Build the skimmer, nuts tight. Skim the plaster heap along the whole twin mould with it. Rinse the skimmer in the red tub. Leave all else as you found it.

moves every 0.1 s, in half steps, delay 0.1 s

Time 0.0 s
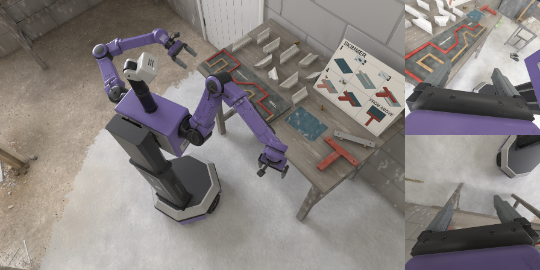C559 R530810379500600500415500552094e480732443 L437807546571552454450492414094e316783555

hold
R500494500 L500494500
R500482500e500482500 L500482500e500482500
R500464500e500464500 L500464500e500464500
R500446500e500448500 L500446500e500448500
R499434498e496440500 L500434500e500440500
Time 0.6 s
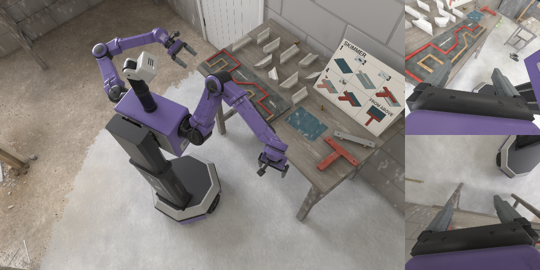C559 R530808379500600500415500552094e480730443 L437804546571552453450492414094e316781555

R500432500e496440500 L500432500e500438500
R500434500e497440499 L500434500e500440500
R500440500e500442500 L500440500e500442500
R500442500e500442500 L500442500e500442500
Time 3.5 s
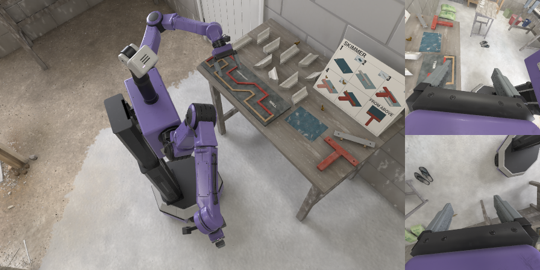C559 R466787309500600500463500593094e465710390 L492784498529552420408492461094e400760578

R501498502 B501500482
R502498504 B501500492
L500500504 B503500493
B506500484
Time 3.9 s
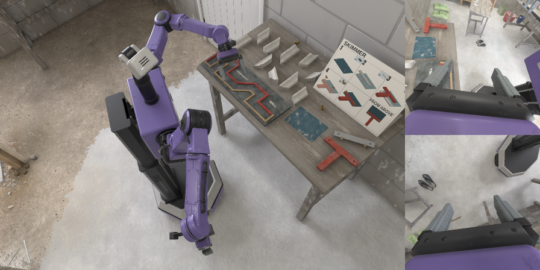C559 R458787305500600500469500595094e462710386 L496784492524552418406492467094e409760578

R503500501 L501500502 B511500471
R501502497 L503500496 B516499460
B520499450
B523499442
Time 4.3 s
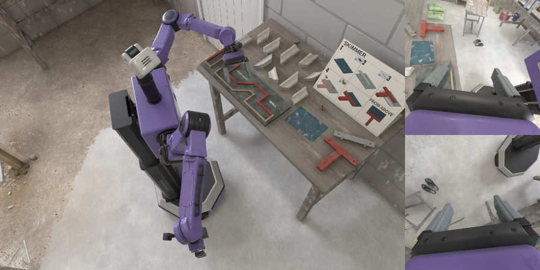C559 R451787302500600500476500597094e461710382 L503784486518552417404492474094e423760577

B526498435
L499500498 B528498428
R499500498 B530498425
R499502498 B531498422
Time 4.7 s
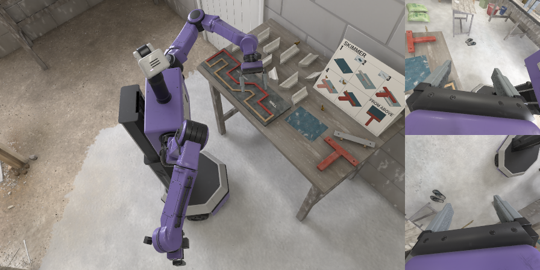C559 R433787296500600500495500600094e459710372 L519784466502552415401492493094e458760571

B532497420
B532497420
B531498423
B529498427
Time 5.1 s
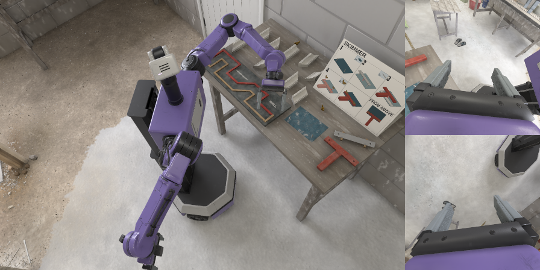C559 R410787293500600500519500598094e453709361 L534784437481552417402492517094e500760554

B528498430
B525498436
B522498445
B519499455
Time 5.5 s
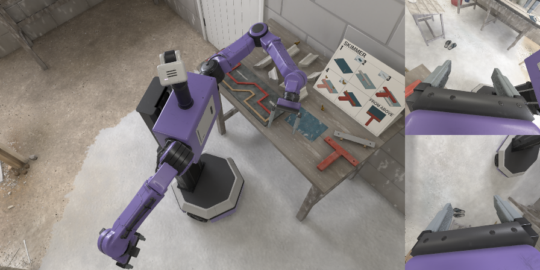C559 R390787295500600500539500592094e445709353 L541784410464552423407492537094e532760532

R498498501 L499498503 B515499465
R501498502 B510499474
R501498502 B506499484
R501500502 L498498505
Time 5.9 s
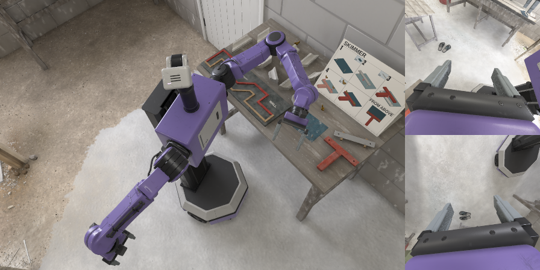C559 R379787297500600500549500587094e441709349 L543784395456552427412491547094e547760517

hold
hold
R500498500
hold
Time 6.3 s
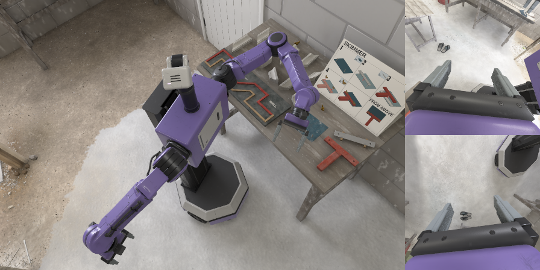C559 R379787298500600500550500587094e441710349 L543784395455552427412492548094e548760516

hold
R500500500
L500500500
hold
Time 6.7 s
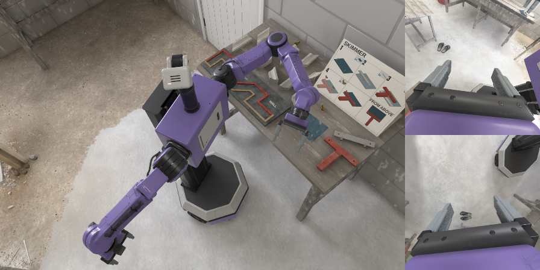C559 R378787298500600500550500587094e441709349 L543784394455552427413492548094e548760516

hold
B500500500
R502502499
R506508499502498499500
R513516500505498497500
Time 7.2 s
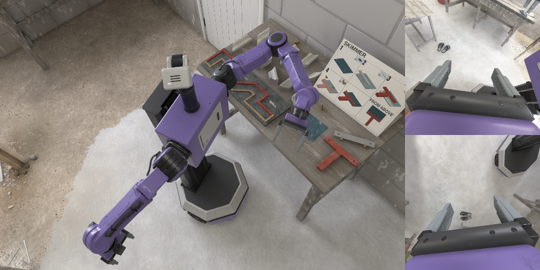C559 R379787298500600500550500587094e441709349 L543784394455552427413492548094e548760516

R524528499509496496500
R536542500512494492500
R547554501517492489500e493504486
R561566506521490488500e489506483
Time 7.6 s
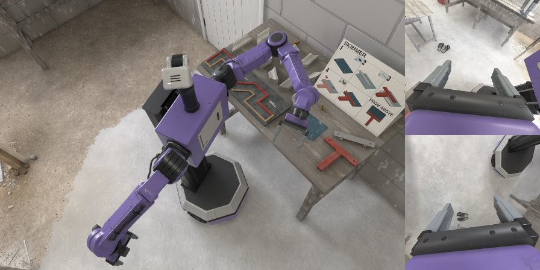C559 R383792298502600505548495588094e441710348 L543784394455552427413492548094e548760516

R572574511524488486500e488508479
R586582516528486484500e489510477
R596588524531484482500e489512472
R609592536535480481500e488514470
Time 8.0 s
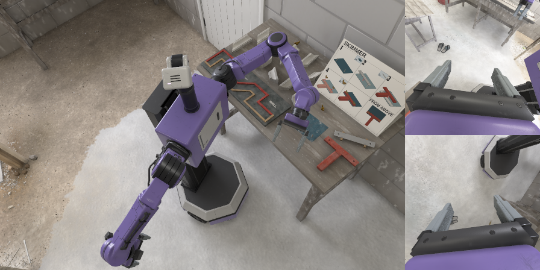C559 R394804299509598519541479589094e440711344 L543784394455552427413492548094e548760516

R621594548536478478500e487516469
R632592560540476476500e486518467
R641586574541474475500e485520465
R649576590544470476500e485520465
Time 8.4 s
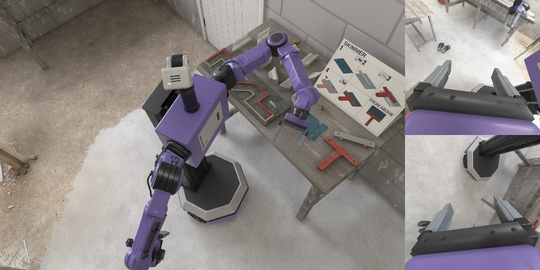C559 R413819307516590540527457586094e438714339 L543784394455552427413492548094e548760516

R653566603545468474500e482522464
R656552619545464474500e482522464
R656534633547462473500e481524465
R653514644544460472500e481526465
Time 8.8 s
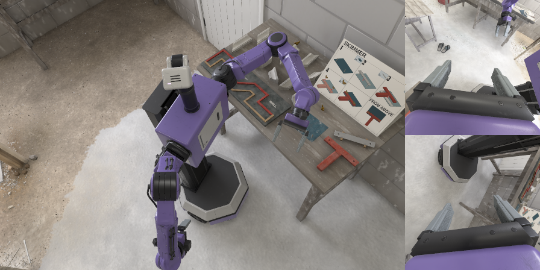C559 R437830323518575564505435576094e436717334 L543784394455552427413492548094e548760516

R649498650542460473500e479528466
R646484653539464474500e482530464
R647480651531474478500e487534464
R655482644522490487500e495538462
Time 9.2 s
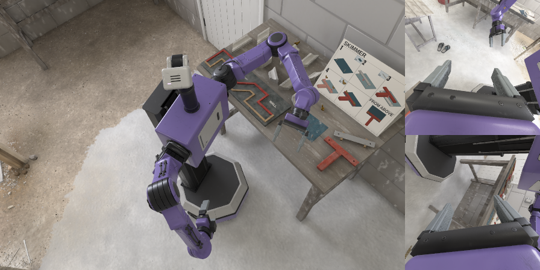C559 R460830346511556582481420557094e434722328 L543784394455552427413492548094e548760516

R669488636513514500500e503544461
R685496623507540514500e514550460
R692502606505564524500e518556460
R691504585508582534500e519560462
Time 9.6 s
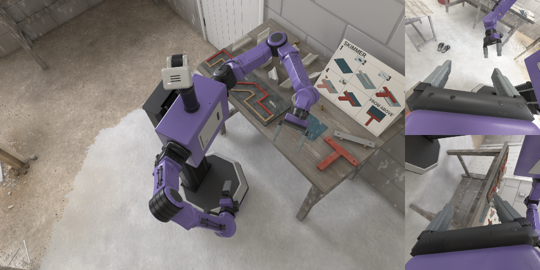C559 R487829368516550585485416552094e435728323 L543784394455552427412492548094e548760516

R680500563510592539500e518560464
R669494544515598544500e515560466
R654486527520600546500e511560468
R636480514525602546500e505562469
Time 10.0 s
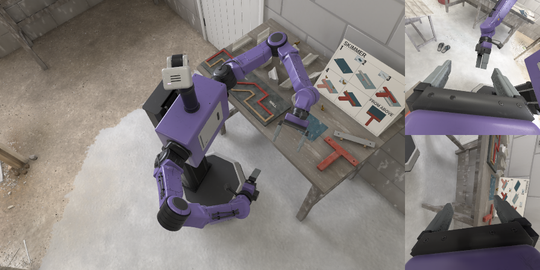C559 R515829379542552574527415545094e439737317 L543784394455552427413492548094e548760516

R619476497529602546500e501562470
R599474485534602546500
R583472473536602547500
R562474463538600546500
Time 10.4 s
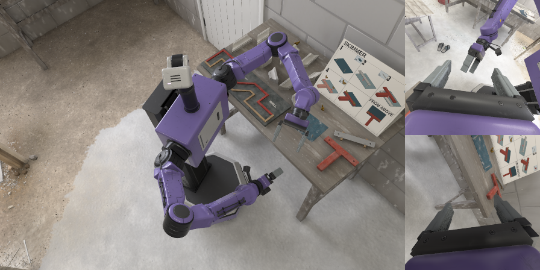C559 R534826379563556553563423507094e441746313 L543784394455552427413492548094e548760516

R544478454538596546500e491560478
R526482449539594543500e487562478
R511486446539590543500e489556483
R498490445536586542500e488548486
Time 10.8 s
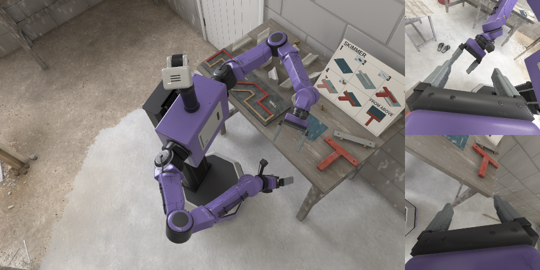C559 R541822373570565530571444457094e440754310 L543784394455552427413492548094e548760516

R487494446535580541500e491538491
R478496451532574538500e492536493
R471498454529570537500e489534492
R466498459526564534500e493532495
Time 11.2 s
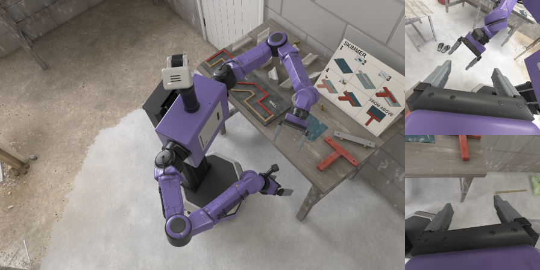C559 R540821364564575514553470421094e438761308 L543784394455552427413492548094e548760516

R462500463525558532500e491528495
R462498467521552530500e488522495
R463500474519546526500e492520497
R467498478516540523500e491518495
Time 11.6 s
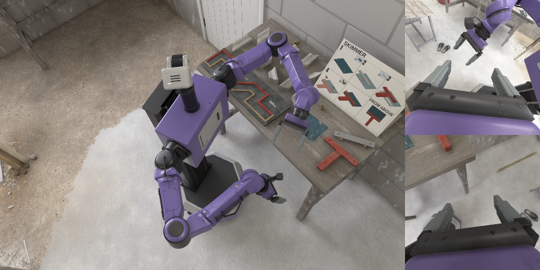C559 R534821359553584506529489405094e436766307 L543784394455552427413492548094e548760516

R472498483513532518500e492514497
R476498487510526515500e495508498
R482500491508518512500e497510499
R488500495504512507500e500506500
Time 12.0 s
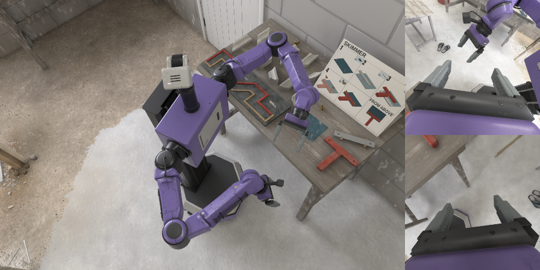C559 R529820356546589504512498401094e435768307 L543784394455552427413492548094e548760516

R494500496502506504500
hold
hold
hold
L521506507504490498460
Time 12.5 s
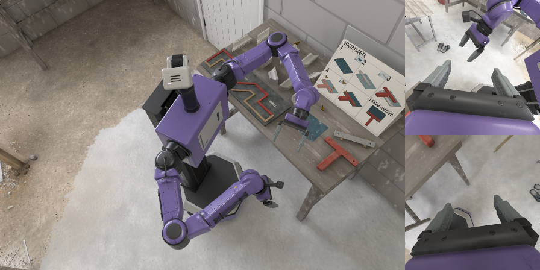C559 R528820355544590503508500400094e435769306 L543784394455552427413492548094e548760516

L546514511507480496460
L571524518513468494460
L587530524516460492489
L598532528518456491500
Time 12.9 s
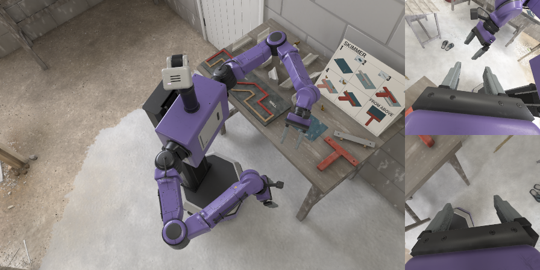C559 R528820355544590503508500400094e435769307 L548786396462555426409491540052e547760518

L604534530519454493500
L606534530519452493500
L607534532520452495500
L608534534520452495500
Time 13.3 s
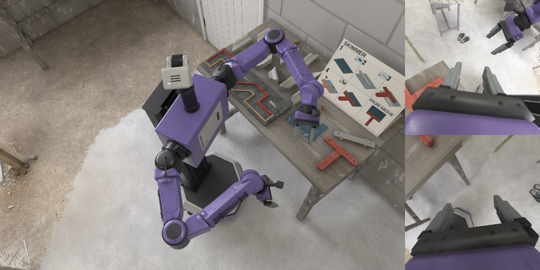C559 R528820355544590503508500400094e435769307 L564791400483564425402492516050e545759521

L606534535521452497500
L606534535521452498500
L606534535520450499500
L606536535521450501500
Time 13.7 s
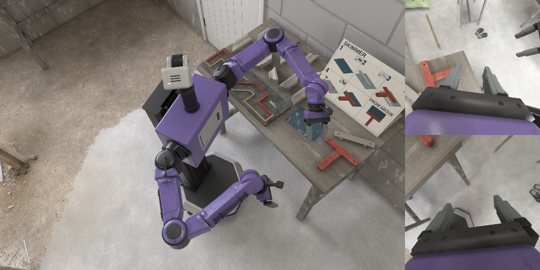C559 R528820355544590503508500400094e435769307 L581796406502572430401494490050e545757521

L604534536521450501500
L603534537521452503500
L603534537521452506500
L603534537521452506500
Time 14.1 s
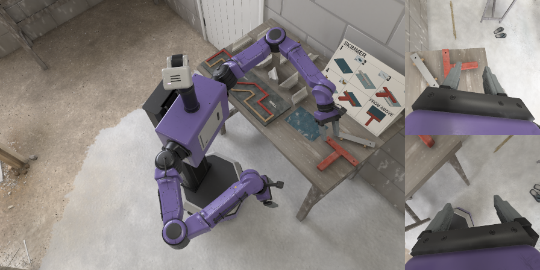C559 R528820355544590503508500400094e435769306 L597802411519579441407495463050e546754517

L601534538519452506500
L601534538520452508500
L601534538518452509500
L599534538519452511500
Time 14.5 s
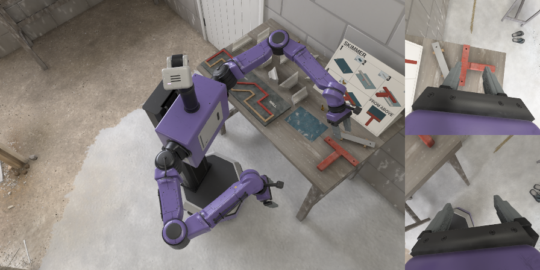C559 R528820355544590503508500400094e435769306 L613807417528585456420496441050e549752509

L596534537517452512500
L594534537515452513500
L590530534515452513500
L579526530512458512500
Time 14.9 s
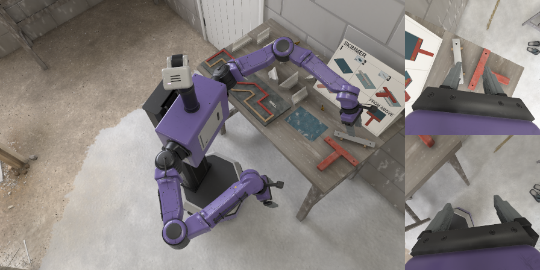C559 R528820355544590503508500400094e435769306 L629813423532591472438498422050e552752498

L562522523511468508500
L540514514507480505500
hold
hold
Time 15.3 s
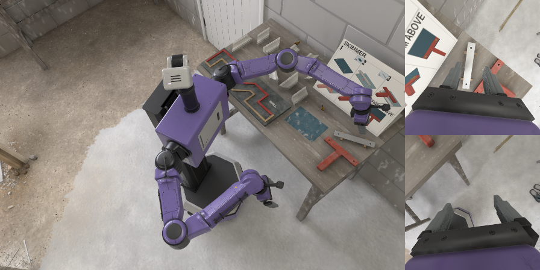C559 R528820355544590503508500400094e435769307 L640817428531594484454500411050e555756485

hold
hold
hold
hold
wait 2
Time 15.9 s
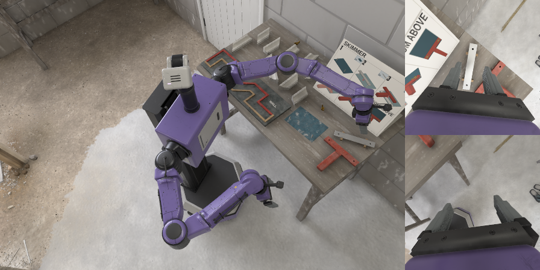C559 R528820355544590503508500400094e435769306 L641817428531594485456500410050e555757483

L498518501
L500540500
L501574502
L503598501
L504610503
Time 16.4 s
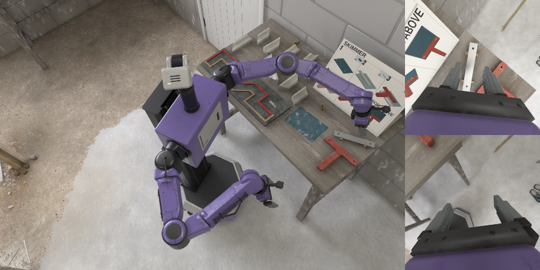C559 R528820355544590503508500400094e435769307 L640822428531594485456500410050e555759483

L502608504
L501594502499500498500
L500576500
L500556500
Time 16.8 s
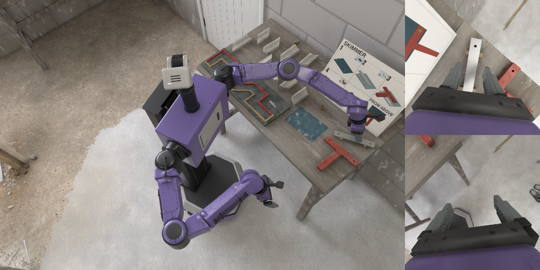C559 R528820355544590503508500400094e435769307 L641839428530594485456500410050e556767482

L500540500
L501526502
hold
hold
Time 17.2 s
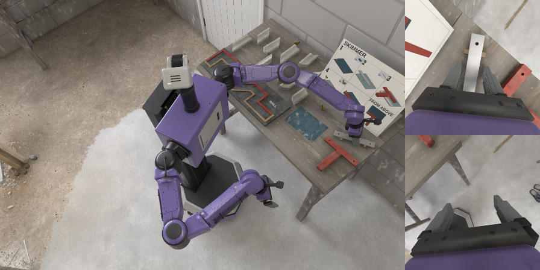C559 R528820355544590503508500400094e435769307 L641846428531594485456500410050e557771481

hold
L500500500500500500460
L500500500500500500460
L500498500500500500460
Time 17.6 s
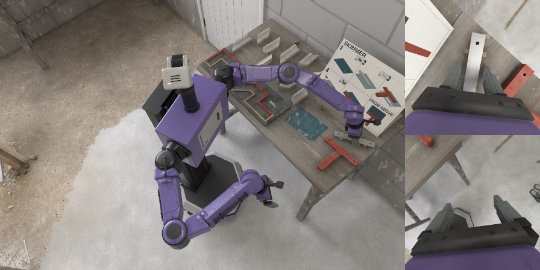C559 R528820355544590503508500400094e435769306 L641847428531594485456500410050e557772481

L500498500500500500490
L500498500500500500490
L498500501500500500490
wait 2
L500498500
hold
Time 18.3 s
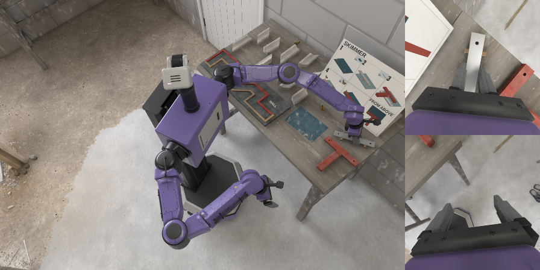C559 R528820355544590503508500400094e435769306 L641847428531594485456500410029e557772481

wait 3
L500480500
L498456501
L487424506500502500500
L471406514500506500500
